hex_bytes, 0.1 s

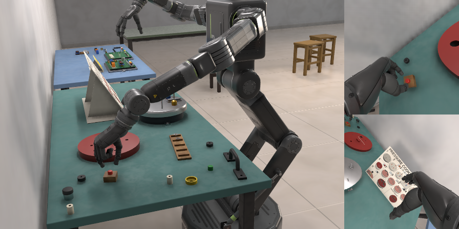R -219 251 1934, 0 100 0, -81 0 -59, 96, tips 15 -12 123, 21 106 124, 4 106 125, -13 107 122, -28 104 102. L -230 548 1091, 0 100 0, 96 0 29, 16, tips 15 -25 125, 15 -68 126, 6 -43 74, -10 -40 66, -21 -39 60. Base. Camera 609, -2 34 94, 100 5 0

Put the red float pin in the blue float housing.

7FD8048028008008000008008008008008008008008008008008008008008008008088068507F98047FED53800800800800800800800800800800800800800800800800800800
